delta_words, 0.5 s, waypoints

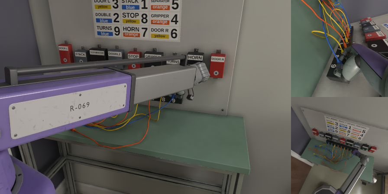R 127 473 1009, 15 82 55, -94 -6 35, 0, tips 19 36 104, 20 59 103, 7 33 70, -8 29 64, -17 31 56. Base. Camera 1367, 0 42 91, 100 1 0

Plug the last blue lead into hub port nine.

R right 2 up 1 away 10 tipaway 0t502521485i502484489m500500500r500500499l501499503 B500500500
